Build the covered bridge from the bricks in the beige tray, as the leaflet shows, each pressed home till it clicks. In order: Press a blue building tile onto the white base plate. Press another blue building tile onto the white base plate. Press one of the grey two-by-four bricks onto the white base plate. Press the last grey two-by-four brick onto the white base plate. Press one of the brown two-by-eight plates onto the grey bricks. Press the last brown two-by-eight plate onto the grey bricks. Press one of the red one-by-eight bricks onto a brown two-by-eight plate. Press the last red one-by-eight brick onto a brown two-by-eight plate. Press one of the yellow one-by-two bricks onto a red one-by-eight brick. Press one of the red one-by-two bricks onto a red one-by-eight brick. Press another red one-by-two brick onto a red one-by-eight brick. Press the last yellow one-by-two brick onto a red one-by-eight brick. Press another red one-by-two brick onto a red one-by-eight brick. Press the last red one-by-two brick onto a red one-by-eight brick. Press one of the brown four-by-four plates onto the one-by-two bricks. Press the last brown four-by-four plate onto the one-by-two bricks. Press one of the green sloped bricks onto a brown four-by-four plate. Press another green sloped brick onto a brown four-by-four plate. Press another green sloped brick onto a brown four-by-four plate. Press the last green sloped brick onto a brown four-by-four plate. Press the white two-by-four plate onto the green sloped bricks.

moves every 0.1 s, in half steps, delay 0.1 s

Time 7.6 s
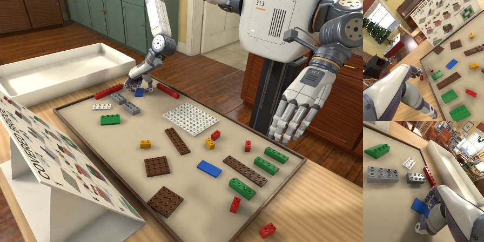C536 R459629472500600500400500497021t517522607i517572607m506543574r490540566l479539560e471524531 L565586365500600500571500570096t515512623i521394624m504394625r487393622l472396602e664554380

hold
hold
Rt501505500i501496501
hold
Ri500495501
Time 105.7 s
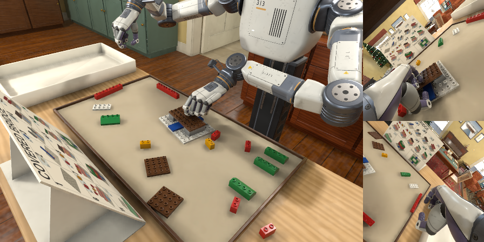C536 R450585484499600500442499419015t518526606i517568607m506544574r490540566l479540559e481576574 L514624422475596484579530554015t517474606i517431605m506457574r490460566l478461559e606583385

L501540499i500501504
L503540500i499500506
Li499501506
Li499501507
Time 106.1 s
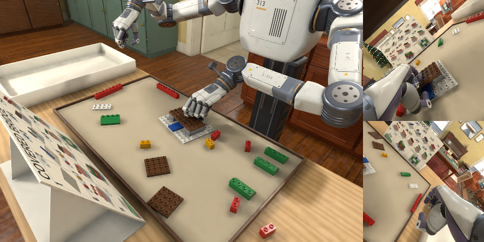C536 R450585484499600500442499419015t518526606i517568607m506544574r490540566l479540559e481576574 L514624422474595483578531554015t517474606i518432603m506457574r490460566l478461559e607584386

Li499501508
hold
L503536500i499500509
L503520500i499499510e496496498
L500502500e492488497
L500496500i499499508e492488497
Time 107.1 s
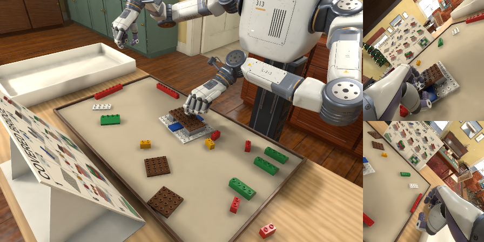C536 R449585483499600500442500419015t518526606i517568607m506544574r490540566l479540559e481576574 L514619422480597486580525555015t517474606i516431613m506457574r490460566l478461559e605580384

L499472499509500486500i501501495
L499482499
L499492499503500494500
Li500500499
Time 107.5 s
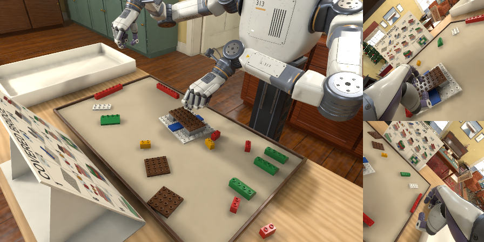C536 R449585483499600500442500419015t518526606i517568607m506544574r490540566l479540559e481576574 L514615422486599490581517556015t517474606i517432608m506457574r490460566l478461559e603577384

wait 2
Rt500499501i500501502m500500501 L500500500
Rt500494509i499508511m500500511
Rt501481517i500521517m499514535
Rt501472516i503532514m499537547
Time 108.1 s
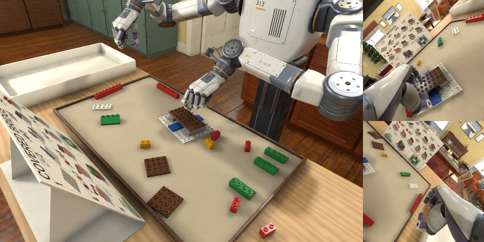C536 R449585483499600500442500419021t518522612i516574615m506543581r490540566l479540559e481576574 L514615422486599490581517556015t517474606i517432608m506457574r490460566l478461559e603577384

Rt500472508i505525506m501558537
Rt498480500i505511500m501550516
Rt497490499i505505499m501525502
Rt497495499m501510499
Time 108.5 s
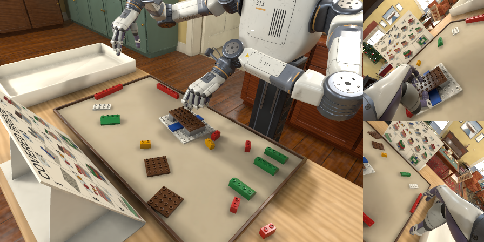C536 R449585483499600500442500419095t517491624i521602625m506601626r490540566l479540559e481576574 L514615422486599490581517556015t517474606i517432608m506457574r490460566l478461559e603577384

hold
Rt499502500i500499500m500499500
R509508498t500511501i500485501m500488500 L506492495
R526518493500502500500t500515501 L515478484
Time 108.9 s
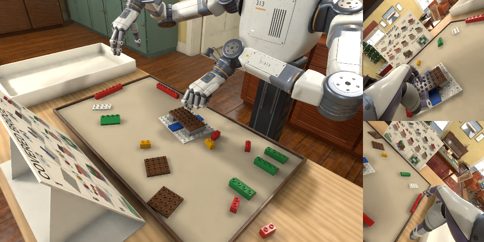C536 R449585483499600500442500419096t515490623i524604625m506604625r490540566l479540559e481576574 L514615422486599490581517556015t517474606i517432608m506457574r490460566l478461559e603576383

R549534488500504500500t500514501i500488500m500488500 L527458470501500499500
R566546484500508500500t500513500i500489500m500488500 L538442458503500497500
R582556480500510500500t500513500i500488500m500488500 L548432446503500494500
R590560478500512500500t500513500i500488500m500488500 L556430436503500494500e575448467
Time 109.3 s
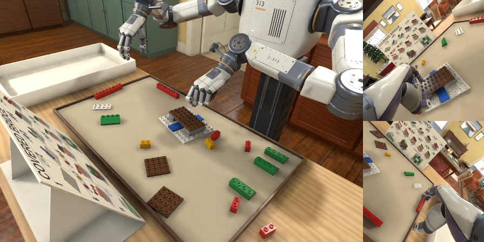C536 R459592481499600500439500421063t515508624i524585626m506587625r490540566l479540559e483580575 L520606416487599491582515556015t517474606i517432608m506457574r490460566l478461559e611570379

R595564477500512500500t500511500i500488500m500488500 L563438430503500494500e589448471
R595566477501514499500t500510500i500489500m500488500 L566446424505500493500e597452477
R590564478501512499500t500508500i500495500m500493500 L571460420505500493500
R580560479500510500500t500503500i500496500m500495500 L572468416505500493500
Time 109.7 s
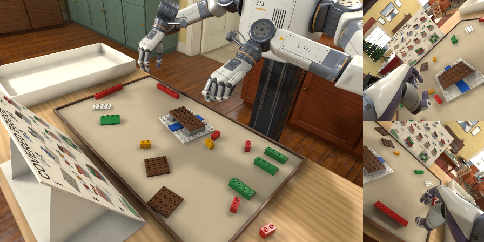C536 R478605476500600500432500427035t515521624i524570626m506572625r490540566l479540559e486590570 L532594402491599494582511556015t517474606i517432608m506457574r490460566l478461559e630561374

R557554486500508500500t500503500m500497500 L575478416503500494500
R533546492500506500500t500502499i500497499r500500499 L575480416503500494500
R511534498t501509498i499495499m500495499r500501498l500500499 L575484416505500493500
R503520500t500501500i499500500m500499500r501500500l500499501 L574484415505500493500
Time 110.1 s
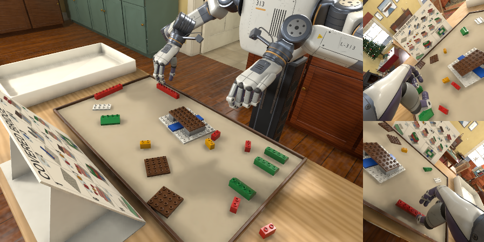C536 R488615474499600500428500430027t515526624i524567625m506568625r490540566l479540559e490596568 L547590385495600496582506556015t517474606i517432608m506457574r490460566l478461559e651557376

R500510500i500501500r500500501 L575484413503500494500
Ri501502501 L577484415503500494500
Rm500501500 L566484427504500496500
L548488446503500497500
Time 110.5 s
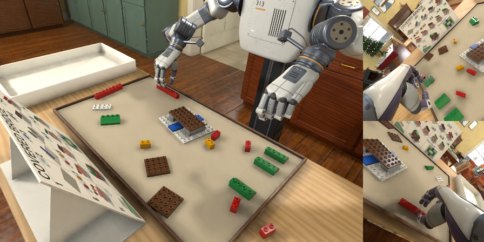C536 R488617474500600500428500430026t515526624i524567625m506567625r490540566l478539560e490597568 L562587368499600499583501556015t517474606i517432608m506457574r490460566l478461559e666553381

L526494469
hold
hold
L500500500
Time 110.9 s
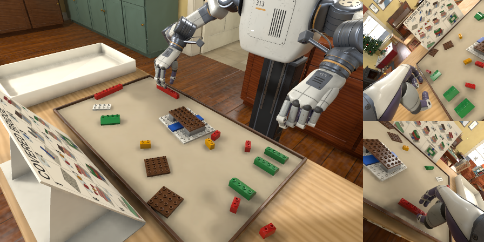C536 R488617474500600500428500430026t515526624i524567626m506568625r490540566l478539560e490597568 L567585363500600500583500556015t517474606i517432608m506457574r490460566l478461559e669552382

hold
R500504500
R500514500
R500524500
R500526500
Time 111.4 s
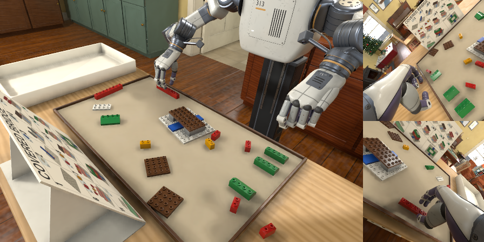C536 R488619474499600500428500430026t515526624i524567626m506568625r490540566l478539560e491597569 L567585363500600500583500556015t517474606i517432608m506457574r490460566l478461559e669552382

R500524500
R500518500
R500512500
hold
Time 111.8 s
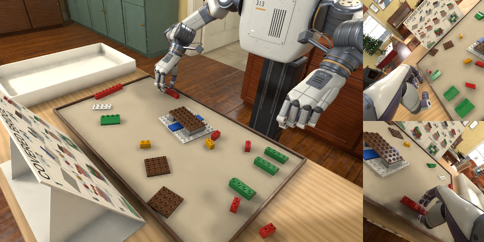C536 R488623473499600500429500430026t515526624i524567626m506568625r490540566l478539560e492598570 L567585363500600500583500556015t517474606i517432608m506457574r490460566l478461559e669552382

hold
hold
Rt500505500i500493499m500495500
hold
Rt500505500i500494500m500495500
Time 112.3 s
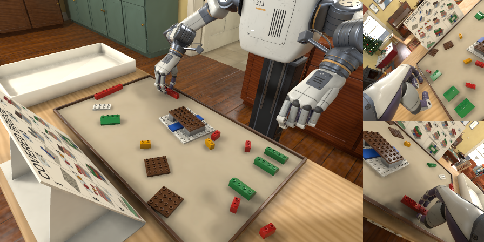C536 R488623473500600500428500430019t515529624i524562625m506564625r490540566l478539560e492598570 L567585363500600500583500556015t517474606i517432608m506457574r490460566l478461559e669552382

Rt500504500i500496500m500495500
Rt500504500i500496500m500495500
Rt500499500i499499500m500495500
R500502500t500502499i499499499m500499499
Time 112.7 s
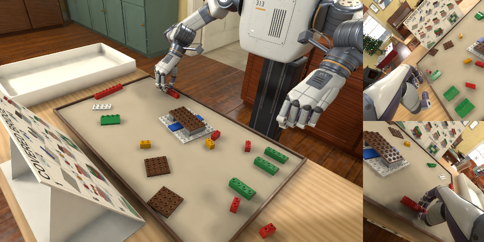C536 R488623473499600500428500430013t515531625i524559626m506560626r490540566l478539560e492598570 L567585363500600500583500556015t517474606i517432608m506457574r490460566l478461559e669552382

Rt501509497i499496498m500497498r500500498l501501498
Rt502517495i499493498m500496497r500500497l501500497
Rt502518494i499492498m499494497l501500497
Rm499493497r500500497l501500497
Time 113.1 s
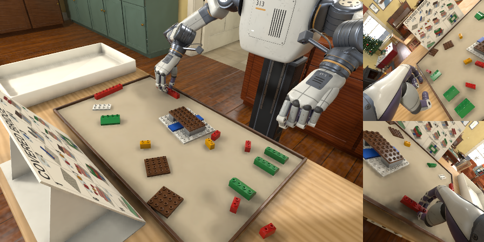C536 R488623474500600500428500430011t515533624i524559625m506559625r490540564l479539557e492598570 L567585363500600500583500556015t517474606i517432608m506457574r490460566l478461559e669552382

Ri498491497r500500497
Rl501500498
Rr500500497l500500498
hold
Rr500501497l500500498
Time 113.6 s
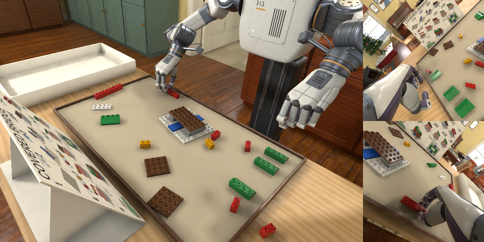C536 R488623473500600500429500430011t515534624i523559625m506559625r490540560l479539554e492598570 L567585363500600500583500556015t517474606i517432608m506457574r490460566l478461559e669552382

R500492500
R500478500r500501498l500501498
R502458493500502500500
R504442483500504500500
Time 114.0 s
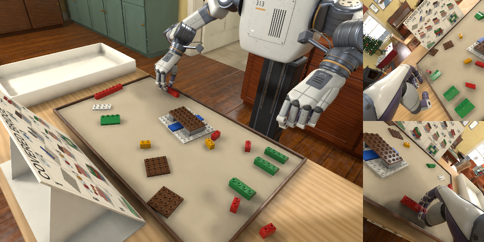C536 R488620473500600500428500430011t515534624i523559625m506559625r490541557l479540552e491598568 L567585363500600500583500556015t517474606i517432608m506457574r490460566l478461559e669552382

R509444454500506500500t501515495r500501499l500501499
R520462420500508500500
R527482392501510499500
R529490385500510500500r499501499l500501500
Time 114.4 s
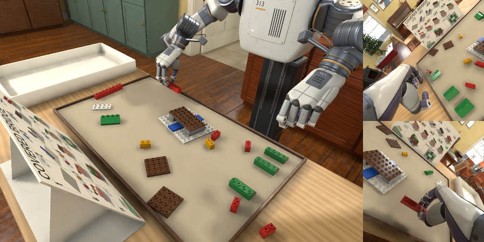C536 R491612460500600500425500434011t515534624i523559625m506559625r490542556l478541551e489603546 L567585363500600500583500556015t517474606i517432608m506457574r490460566l478461559e669552382

R529492385500510500500
R528494388500510500500
R529496385500510500500
R529496385499510501500
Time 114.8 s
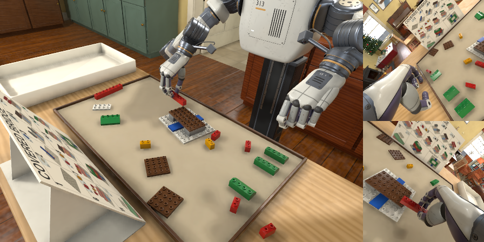C536 R496610437500600501420501440011t515534624i523559625m506559625r490542556l478542551e492604520 L567585363500600500583500556015t517474606i517432608m506457574r490460566l478461559e669552382

R528496391499508501500e527480395
R526496401499508501500e522472408 Le500492500
R518504424500506500500e508468437
R511514450500504500500e496470466
